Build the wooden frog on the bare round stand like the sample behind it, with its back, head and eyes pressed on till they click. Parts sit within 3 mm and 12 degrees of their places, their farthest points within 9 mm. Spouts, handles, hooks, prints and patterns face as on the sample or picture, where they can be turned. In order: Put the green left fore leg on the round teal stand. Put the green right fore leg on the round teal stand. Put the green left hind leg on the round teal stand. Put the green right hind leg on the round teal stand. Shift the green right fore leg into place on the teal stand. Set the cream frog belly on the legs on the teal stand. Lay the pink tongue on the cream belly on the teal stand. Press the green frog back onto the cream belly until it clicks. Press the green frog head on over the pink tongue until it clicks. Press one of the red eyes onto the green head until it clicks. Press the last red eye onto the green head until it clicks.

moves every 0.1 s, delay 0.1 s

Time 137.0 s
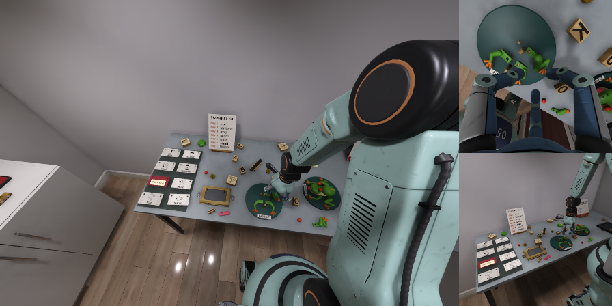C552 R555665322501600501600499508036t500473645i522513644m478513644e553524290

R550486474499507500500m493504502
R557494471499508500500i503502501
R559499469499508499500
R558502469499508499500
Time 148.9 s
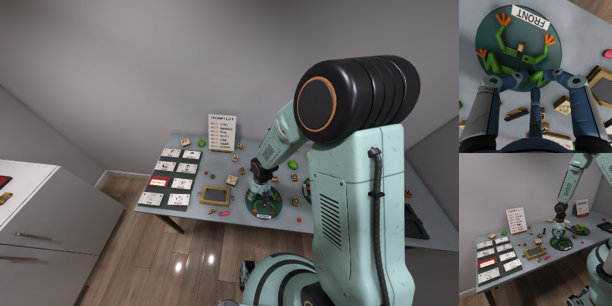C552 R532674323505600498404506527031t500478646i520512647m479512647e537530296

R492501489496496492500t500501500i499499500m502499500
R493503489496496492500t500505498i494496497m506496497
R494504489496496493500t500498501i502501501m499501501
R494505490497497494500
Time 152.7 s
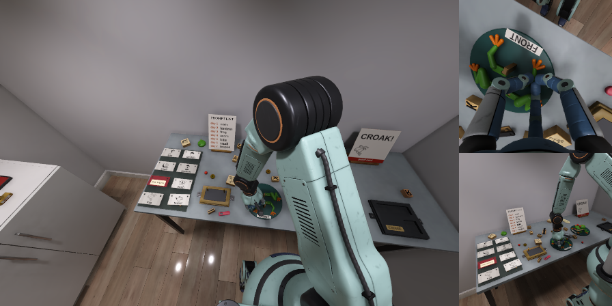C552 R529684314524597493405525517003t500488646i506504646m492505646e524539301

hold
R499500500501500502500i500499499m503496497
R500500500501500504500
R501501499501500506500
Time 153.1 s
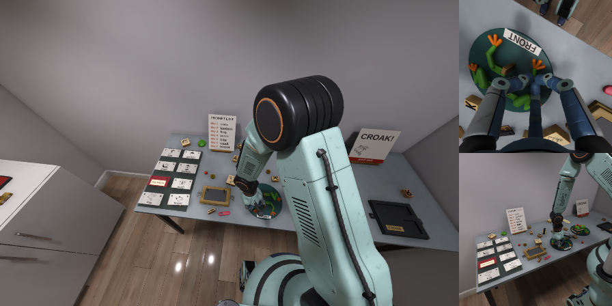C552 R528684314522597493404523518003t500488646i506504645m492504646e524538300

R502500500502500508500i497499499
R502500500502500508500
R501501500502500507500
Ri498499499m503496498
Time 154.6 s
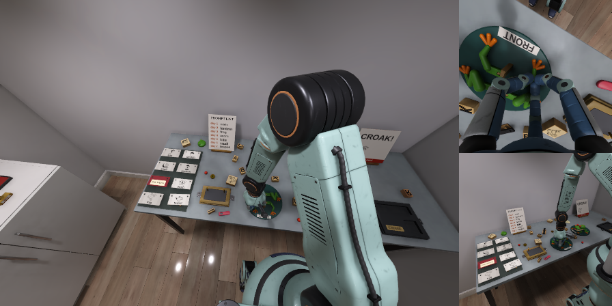C552 R528684314510599497402510518002t500488646i506503645m492504646e529536300

R501501500
R501502500i498497498
hold
hold
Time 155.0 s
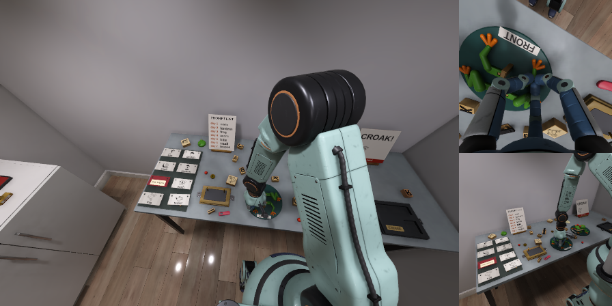C552 R529684314510599497402510518002t500488646i506504645m492505646e530536300

R500501501t500503499i498498499m502497499
R500500501t500501500i499499500m501499500
R500499501t500499500i501501500m499501500
R499498500t500497500i503502500m497502500
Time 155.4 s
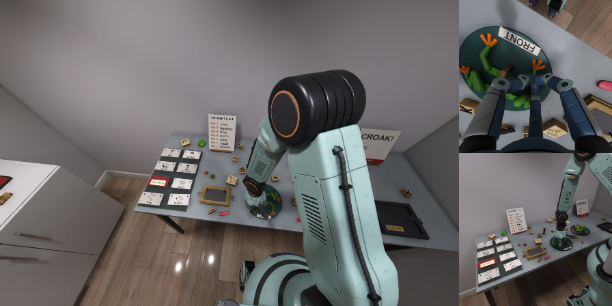C552 R529684314510599497402510518003t500488646i506504646m492505646e530536300

R499494501t500495500i505503500m495503500
R499489501500500501500t500484500i516509501m485508500
R500484503500500502500t500485500i517509501m485508500
R501481506501500503500
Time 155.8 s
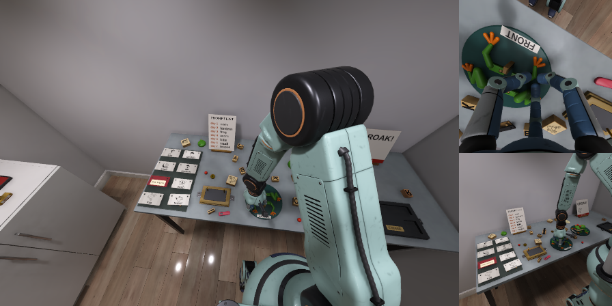C552 R528681314509600497402510518017t500481647i512507646m486508646e530534298

R505483511501500504500i507504500
R509488515501500505500i503502500
R510493515501500505500
R508497511
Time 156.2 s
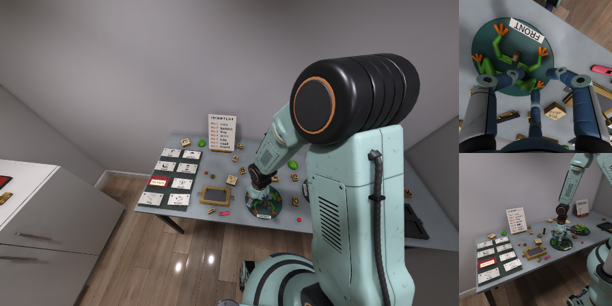C552 R530674318503600498402503518042t500471646i525515646m475514646e536528294

R504499506500500501500m499501500
R501500502
hold
hold
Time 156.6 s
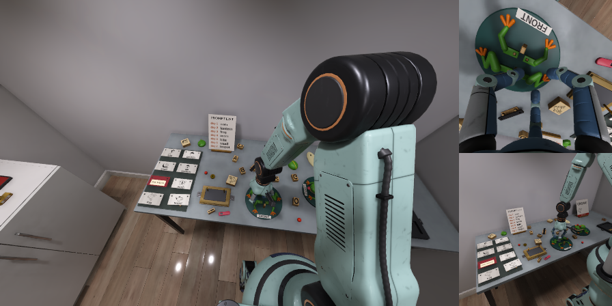C552 R532673321500600499402500518043t500470646i526515646m474515646e539528295

R501492500t500487500i511506500m490506500
R503482502t500486500i512507500m488507500
R512474509500501500500t500489500i510506500
R523471518500503500500m495503500
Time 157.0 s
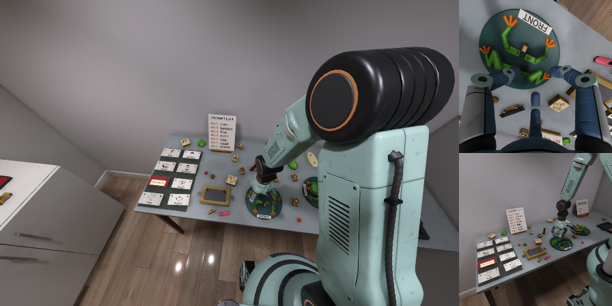C552 R533669322500600499402500518062t500460647i533519647m467519646e540526292

R536479529500504500500
R545490535500504500500
R549497538500504500500
R550500539500504499500
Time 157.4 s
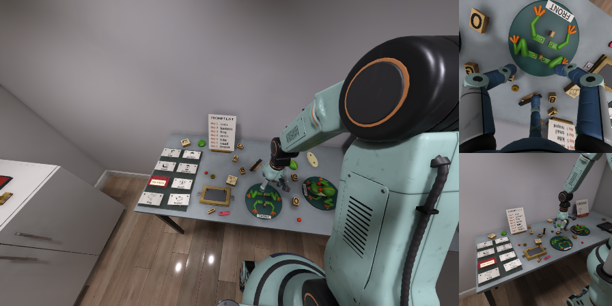C552 R548660333499600499403500523071t500456647i538522647m462522646e550523290

R551501539500504499500
R550501539500504499500
R550501538501505499500
R551501539501505499500
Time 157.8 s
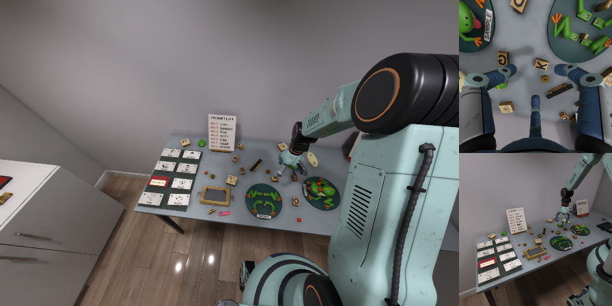C552 R570660350499600498404500529071t500456647i538522647m462522646e561530297

R551501539500504499500
R551501540500504499500
R550501539501504499500
R550501539501504499500
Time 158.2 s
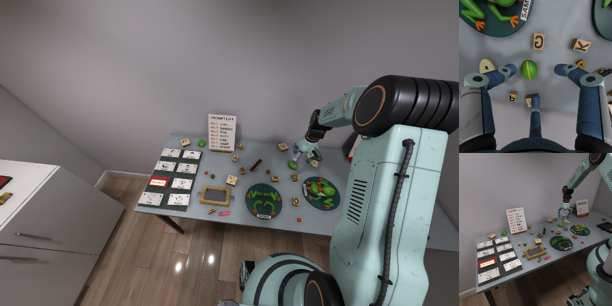C552 R592660367500600498407500536071t500456647i538522647m462522646e572542305

R549503538501504500500
R548507538501504500500
R541517532501504499500
R531527524501504499500
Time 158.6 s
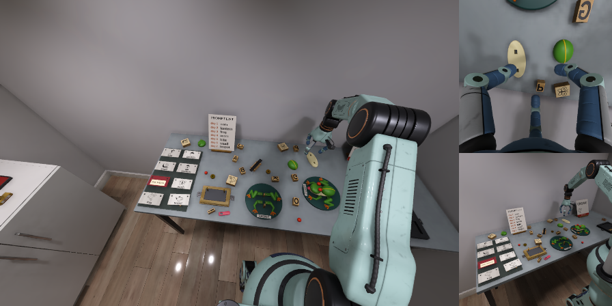C552 R614662384499600498409500541071t500456647i538522647m462522646e583561313

R518532515
R507530507501501499500
R501522503
R500515501
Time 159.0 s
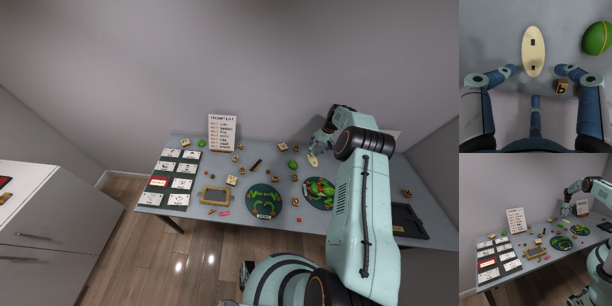C552 R623674390500600498411500545071t500456647i538522647m462522646e588582318

R500508500
hold
hold
R501507499
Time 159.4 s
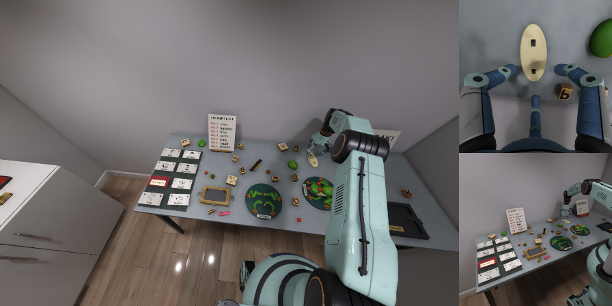C552 R624678391500600499411501545071t500456647i538522647m462522646e589584318

R503515498
R503518498
R501516499
R500512499
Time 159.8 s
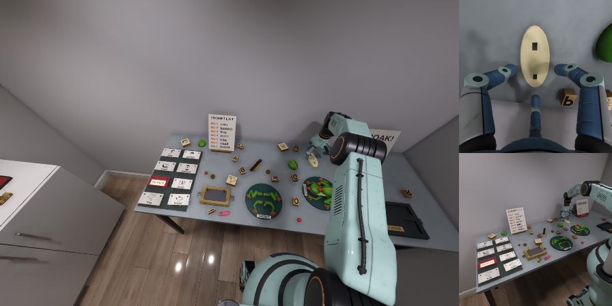C552 R624683390500600499411501545071t500456647i538522647m462522646e589588318

R500509499
hold
hold
R500500500
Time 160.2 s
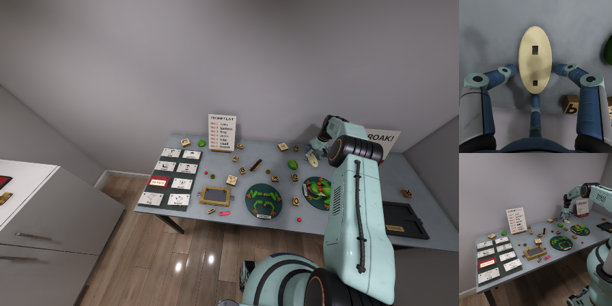C552 R625687390500600499411501545071t500456647i538522647m462522646e590590319

hold
Rt500505500i496497500m504498500
R500500501
R500501501t500505500i496497500m504498500
Rt500505500i496498500m504497500
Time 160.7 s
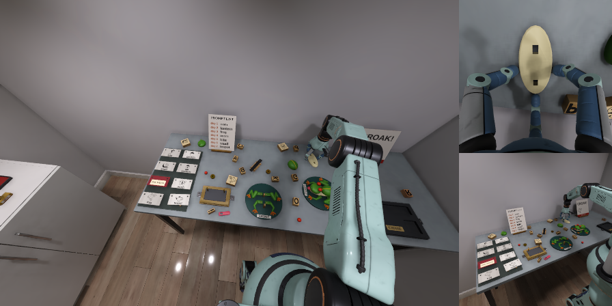C552 R625687390500600499411501545064t500461647i535520647m465520646e590591319

Rt500505500i495498500m504497500
Rt500500499i499500500m504498500
Rt500502499i498498499m502499499
Rt500506499i493495498m506497499
Rt500508498i491494497m508496498
Rt500507499
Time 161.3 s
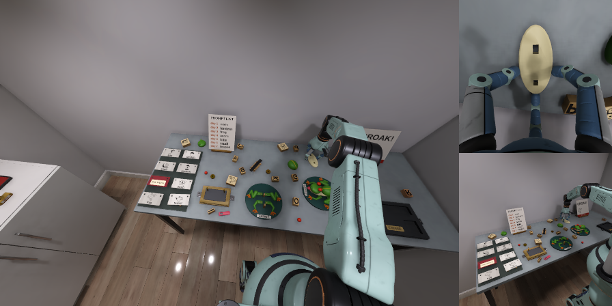C552 R625687390500600499411501545058t500464646i532519646m468519646e590591319

hold
R500499500i492494498m507496498
R500492500
R500482500
R498467499
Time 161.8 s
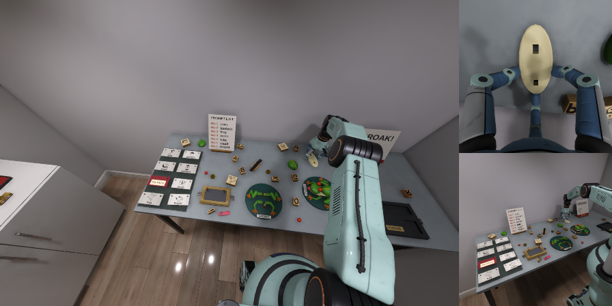C552 R625686390500600499411501545057t500464647i532519646m469518646e590590319

R495455497
R485451489500502500500
R474454479500503500500
R462468470499503500500
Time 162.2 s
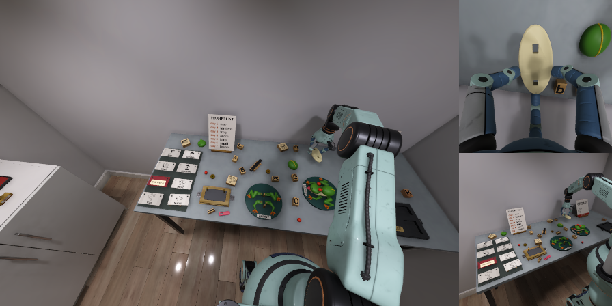C552 R621669388500600499411501546057t500464647i532518646m469518646e587572316

R454485463499503500500
R451495461499503500500
R450498460499503500500
R450500460499503500500
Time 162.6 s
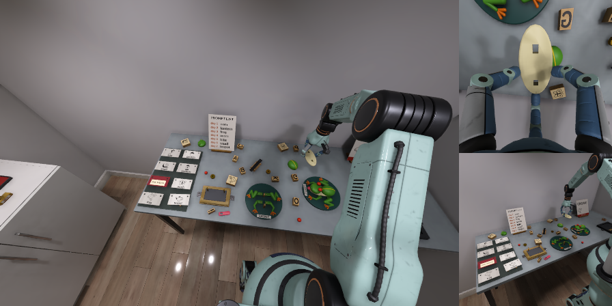C552 R603660373501600500413501550057t500464647i532518646m469518646e577547308

R449500460499503500500
R450500460499503501500
R451500460499503501500
R450500460499503500500
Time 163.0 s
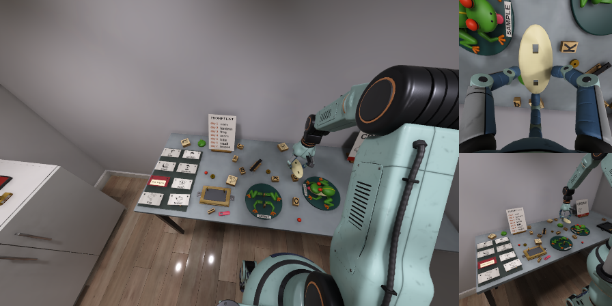C552 R581660356501600499416502554057t500464647i532518646m469518646e566533299

R450500460499503500500t500507498m506496499
R450500460499503501500
R452502462499503501500
R458510466
